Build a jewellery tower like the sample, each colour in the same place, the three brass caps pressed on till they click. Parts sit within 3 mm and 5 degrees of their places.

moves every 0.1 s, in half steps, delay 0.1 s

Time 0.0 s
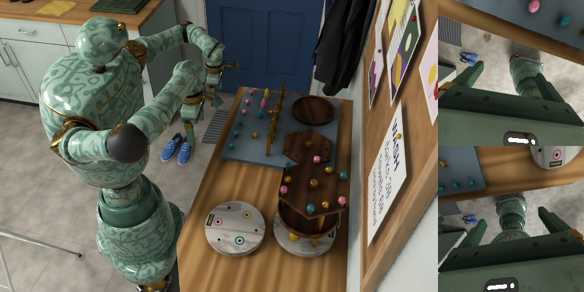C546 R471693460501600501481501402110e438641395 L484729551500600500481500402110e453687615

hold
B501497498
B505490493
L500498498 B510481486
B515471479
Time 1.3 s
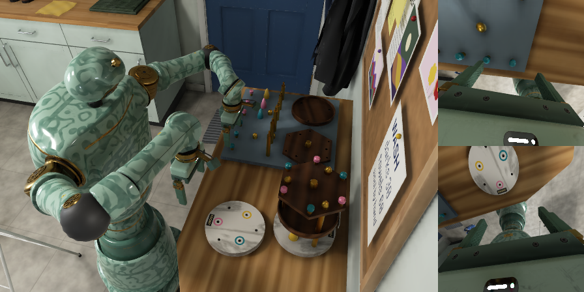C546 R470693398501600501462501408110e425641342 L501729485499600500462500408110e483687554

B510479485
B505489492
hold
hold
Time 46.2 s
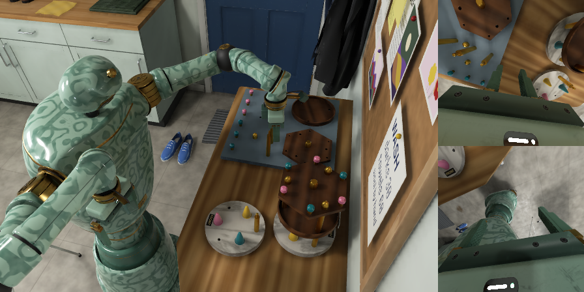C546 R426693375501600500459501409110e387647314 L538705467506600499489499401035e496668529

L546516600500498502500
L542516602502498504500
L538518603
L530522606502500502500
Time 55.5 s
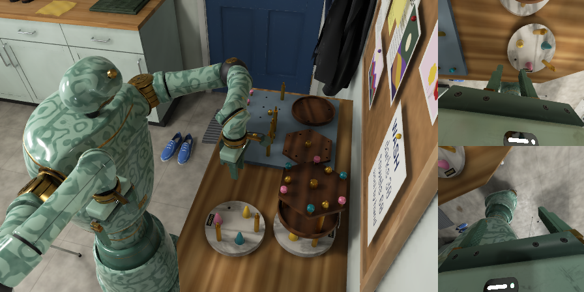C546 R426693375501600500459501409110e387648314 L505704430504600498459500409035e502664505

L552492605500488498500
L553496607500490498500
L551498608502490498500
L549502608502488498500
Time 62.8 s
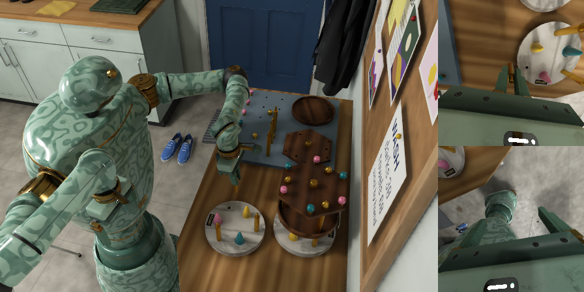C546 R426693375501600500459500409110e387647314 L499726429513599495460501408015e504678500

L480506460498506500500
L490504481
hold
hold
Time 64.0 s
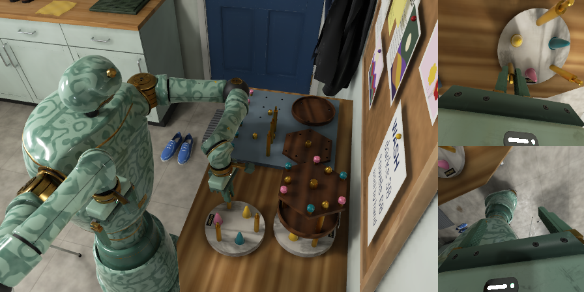C546 R426693375501600500459501409110e387647314 L495732421513599494457500410015e504682495

L500502502
hold
hold
L500502502500500500520
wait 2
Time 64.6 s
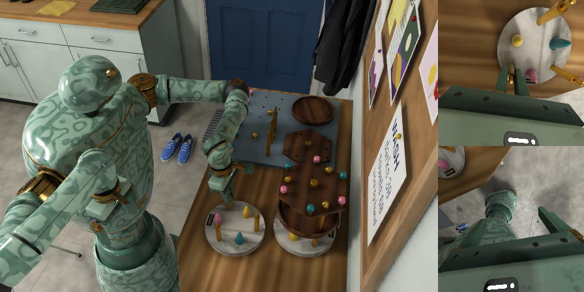C546 R426693375501600500459501409110e387647314 L495733421513599493457499410019e504683496

hold
L498486500502502500500
L498462500502506502500
L497438506500508502490
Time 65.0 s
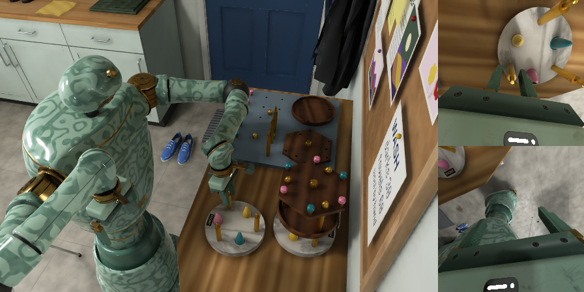C546 R426693375501600500459501409110e387647314 L495731422513599494456500410035e504680495

L496424518500510502500e499452514
L498426544502512502500e498458538
L505444574502514502500
L513464597502514502500
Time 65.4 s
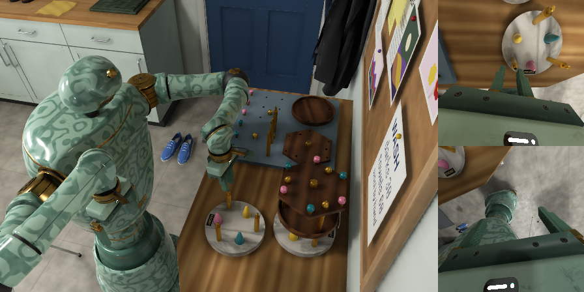C546 R426693375501600500459501409110e387647314 L495717428511599494449500414025e504672504

L520482609504514502500
L525492612504514502500
L527498614504514502500e462520610
L529504614504512502500
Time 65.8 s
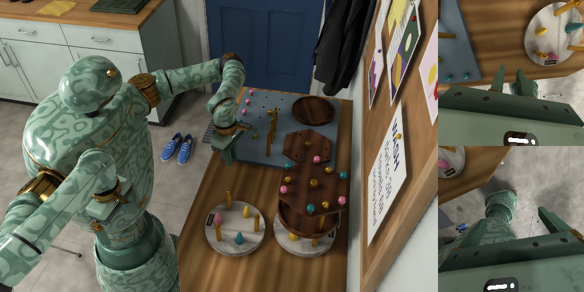C546 R426693375501600500459501409110e387647314 L499713450509599494440501420025e498673527

L533506613504512502500
L535508611504514504500
L539508611504514504500
L541508611504512502500
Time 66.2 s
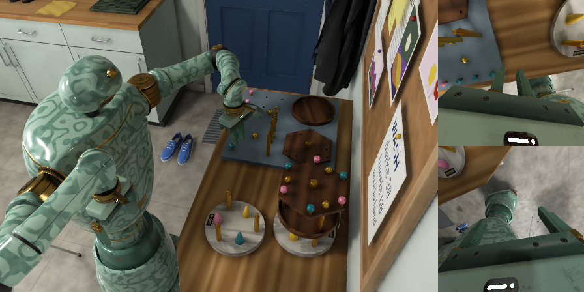C546 R426693375501600500459501409110e387647314 L505714470507600494433501425025e489676542

L543508608504512502500
L546510606504514502500
L550512602502514502500
L556512601502512502500
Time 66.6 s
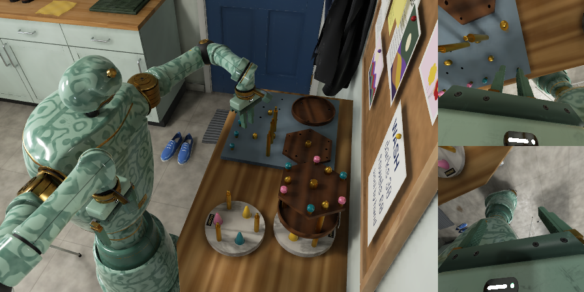C546 R426693375501600500459501409110e387647314 L516716495505600496425500433025e474678558

L560514599504512502500
L567516592504514502500
L572520583504514502500
L582526577504514500500
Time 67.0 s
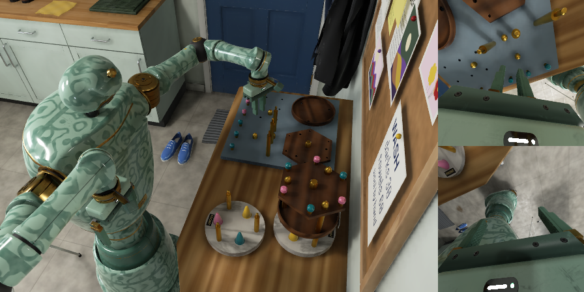C546 R426693375501600500459501409110e387647314 L529719515502600496419500441025e472679559

L587532566504512500500
L592538553502512500500
L597546543502514500500
L593552531504514502500
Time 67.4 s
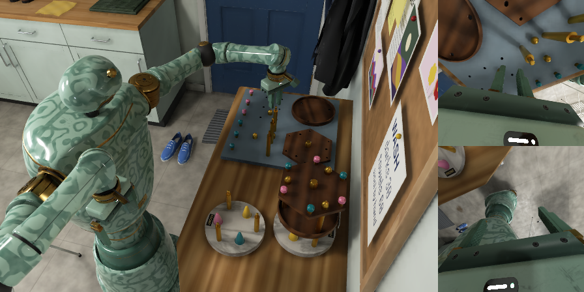C546 R426693375501600500459501409110e387647314 L548726528501600497414499449025e481682551

L586556520504512502500
L569552509504512500500
L547542504504510498500
L526524501502506498500
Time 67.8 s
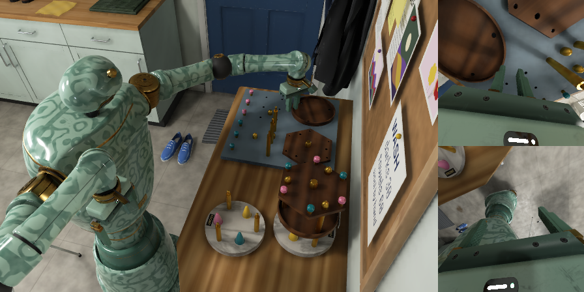C546 R426693375501600500459501409110e387647314 L564737532499600499409499458025e493686535

hold
L504502498
hold
hold
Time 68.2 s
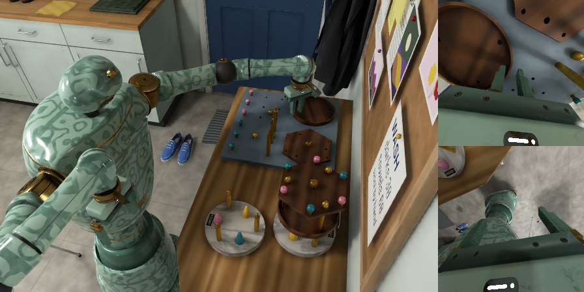C546 R426693375501600500459501409110e387647314 L567739532500600499409499459025e494687533

hold
L498510502502502498500
L498522504
L498528502502502498500
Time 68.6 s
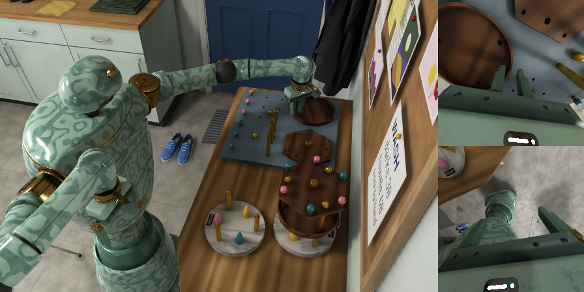C546 R426693375501600500459501409110e387647314 L566740532501600500408501460025e494688534

L498528500
L498516500
hold
L500500498
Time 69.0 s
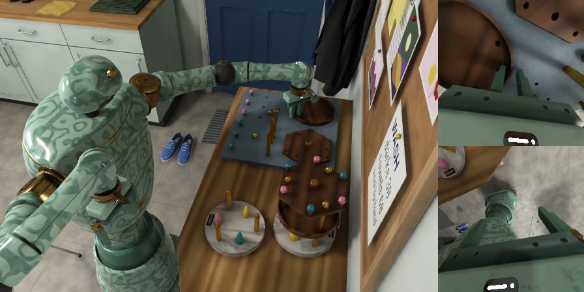C546 R426693375501600500459501409110e387647314 L566745532501600501408501460025e493690534

L500500500500500500476
hold
hold
hold
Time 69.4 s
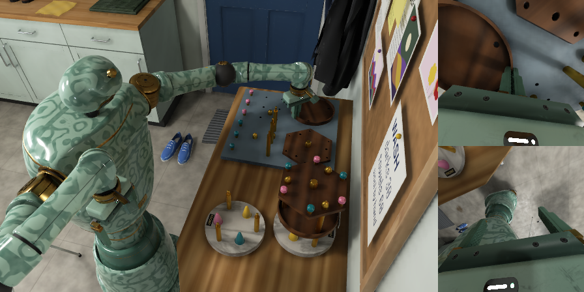C546 R426693375501600500459501409110e387647314 L566745532501600501408501460003e493690534

L500496498
L498484496500502500500
L495466488
L489448469500504500500
L483434445500506500500
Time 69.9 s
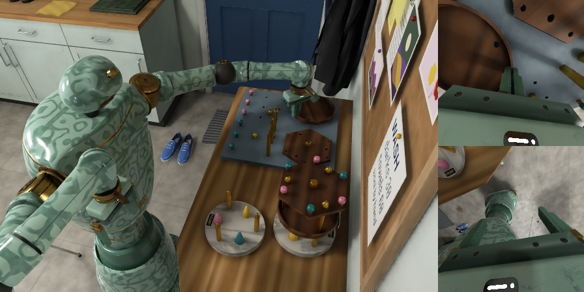C546 R426693375501600500459500409110e387647314 L566741531501600501408501461003e493688536

L477428426500506500500e493470515
L472430416500506500500e497472508
L467432411500508500500
L465434407
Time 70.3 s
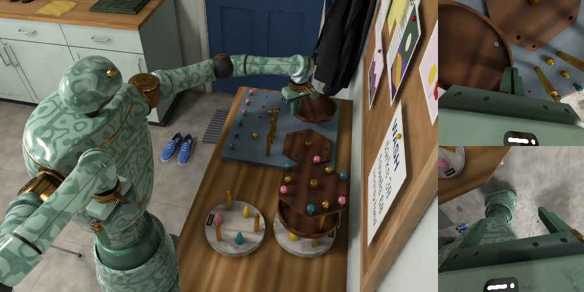C546 R426693375501600500459500409110e387647314 L561727515501600501406501465003e492682537

L461440403498506500500
L457446404498508502500
L452450402500508502500
L450456402500506500500
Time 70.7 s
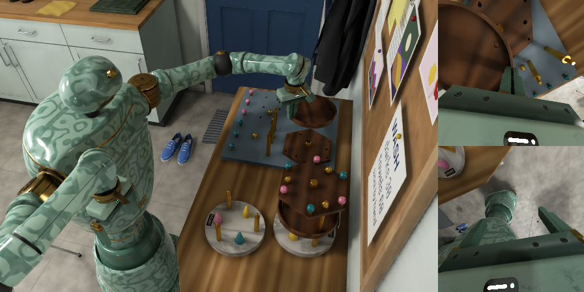C546 R426693375501600500459500409110e387647314 L552715495501600500405501470003e494677534

L444462401500506500500
L438468403498508500500
L433476406498506500500
L425482409498506500500
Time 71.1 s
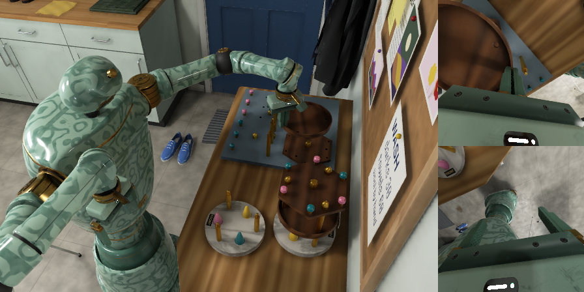C546 R426693375501600500459500409110e387647314 L540708476501600501403501474003e497673529

L416490416500506500500
L410494422500506500500
L405500429500508502500
L401506433498508502500
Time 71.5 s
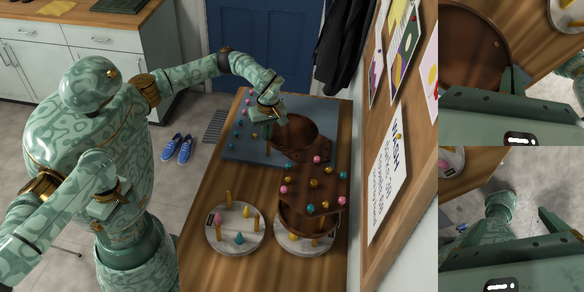C546 R426693375501600500459500409110e387647314 L523707459501600501402501478003e499669523

L401510435498506500500
L401512435498506500500
L405512431500506502500e516496440
L412512422500506502500
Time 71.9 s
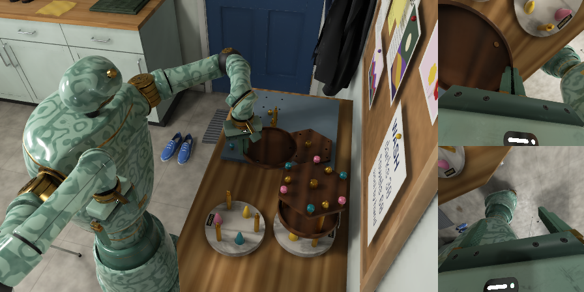C546 R426693375501600500459500409110e387647314 L502709445501600501401501483003e501667514

L419514413498508500500
L429514406498508500500
L438516401498506500500
L446518397498506500500e497512390
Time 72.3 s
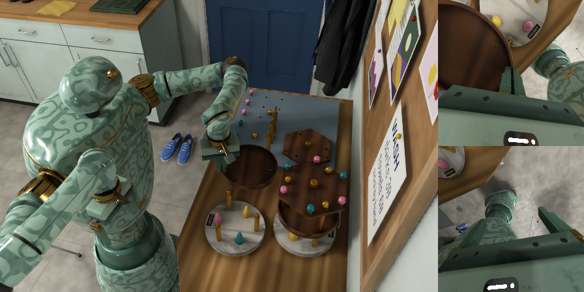C546 R426693375501600500459500409110e388647314 L487712427500600501401500488003e503666494

L456520398498506500500
L465522405498506500500
L475520428498504500500
L485514453498504500500
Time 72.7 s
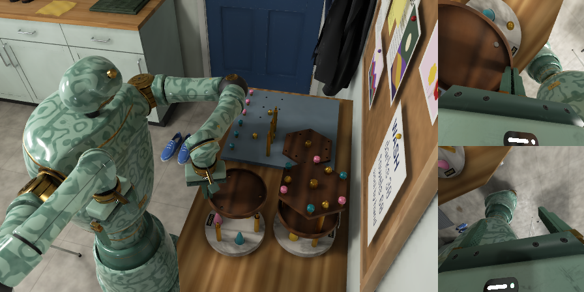C546 R426693375501600500459500409110e388647314 L478717407500600501400500492003e500669474

L494506476
hold
hold
hold
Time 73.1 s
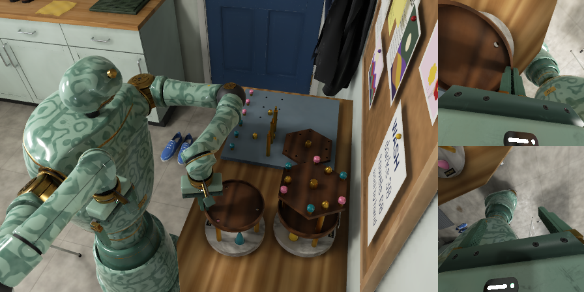C546 R426693375501600500459501409110e387647314 L477718403500600500400500494003e500670471

L500508504500506498500
L501514506502514496500
L498518504
L498516502500504498500
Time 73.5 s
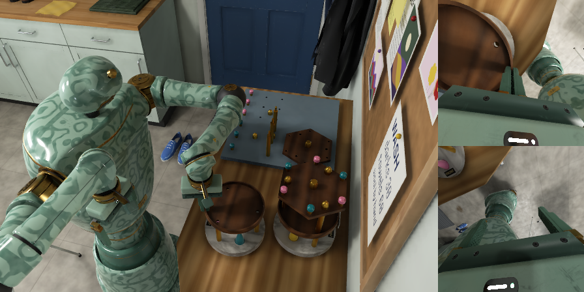C546 R426693375501600500459501409110e387647314 L477721404501600501400501500003e500672471

L500516502
L500514502
L500514500e500520498
L498514500e500518498
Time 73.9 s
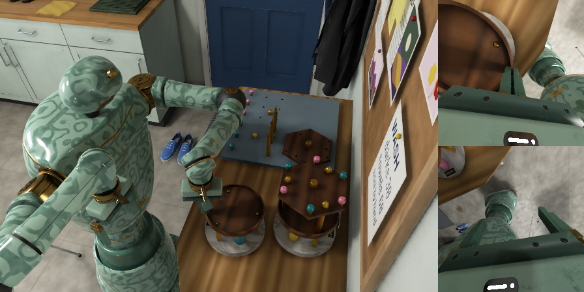C546 R426693375501600500459501409110e387647314 L477724404501600501400501500003e500675472

hold
L500502500
hold
hold
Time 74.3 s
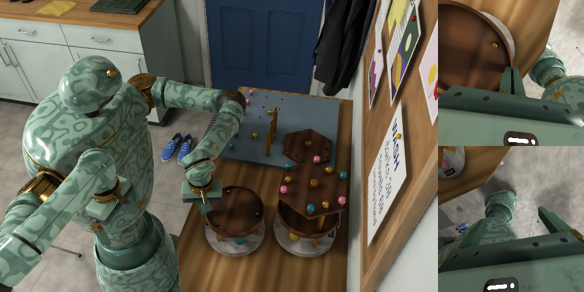C546 R426693375501600500459501409110e387647314 L477725404501600500400501500003e500676471

L500502500500500500521
hold
hold
L498500502
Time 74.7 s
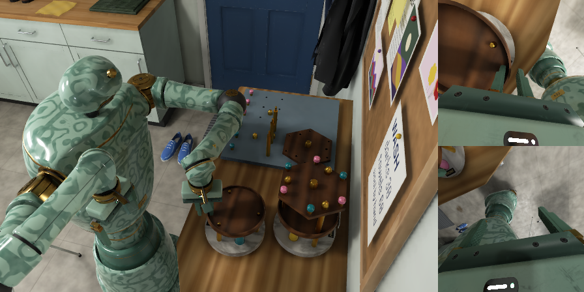C546 R426693375501600500459501409110e387647314 L477726404502600500400502500024e500676471

L498498502
L500486502
L503474506
L510464521500492500500
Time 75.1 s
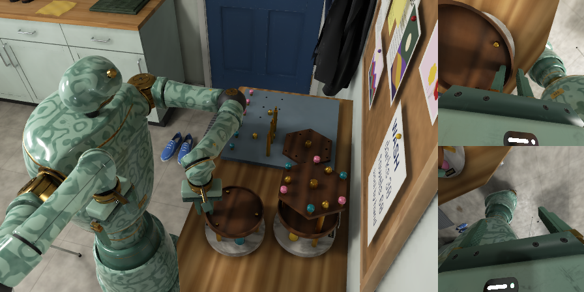C546 R426693375501600500459501409110e387647314 L477724404501600500400501500024e500675472

L518460538498482500510
L530456557498472498500
L539456569498464498500
L543458574498460498500e506464586
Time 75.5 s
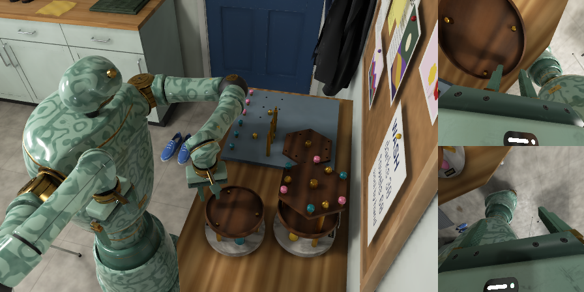C546 R426693375501600500459501409110e387647314 L483714415503600499402502481034e502666484

L545464576498460498500e503474590
L550474578498460496500e499484591
L554482579498460496500
L556490579498460498500
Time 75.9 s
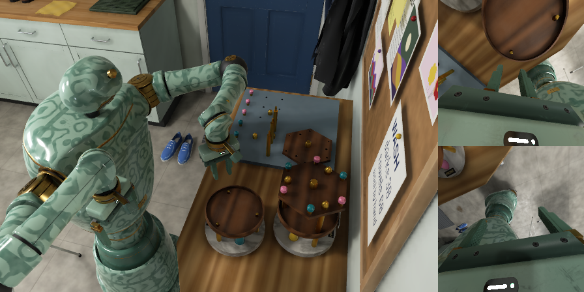C546 R426693375501600500459501409110e387647314 L493709431505600497411503454034e502662503

L558494579498460498500
L560496577498460496500
L560498579498460496500
L560498579498460498500
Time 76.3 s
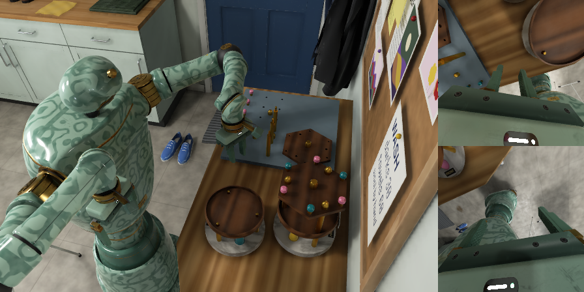C546 R426693375501600500459501409110e387647314 L506708447508600496429503430034e498662521

L560500577498460498500
L559504575498460496500
L560508577498460496500
L560510577498460496500
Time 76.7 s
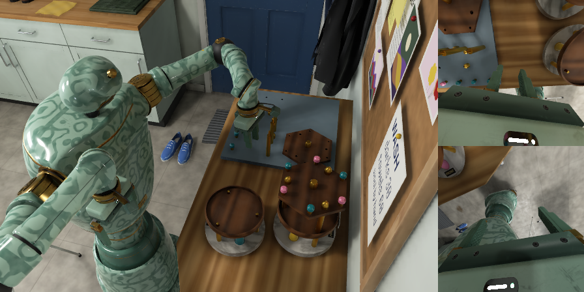C546 R426693375501600500459501409110e387647314 L519709463510599496452502412034e493665534

L559512573498460496500
L555514567498460496500
L548514558498462496500
L534512543498468498500
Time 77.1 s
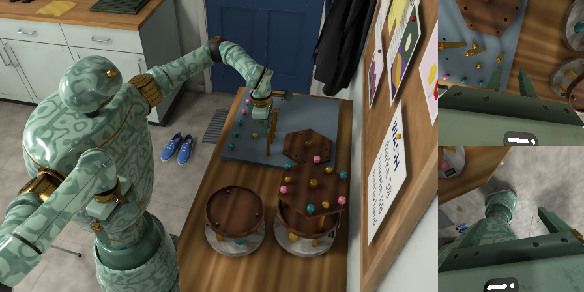C546 R426693375501600500459501409110e387647314 L531712477513599498479500402034e489668541

L521510526498476498500
L509506513
L502502504
hold
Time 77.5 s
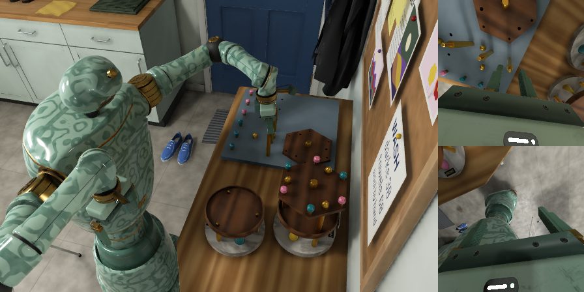C546 R426693375501600500459501409110e387647314 L534713481514599498490499401034e488669543

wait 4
L498500498
hold
hold
hold
L498506502500498500500
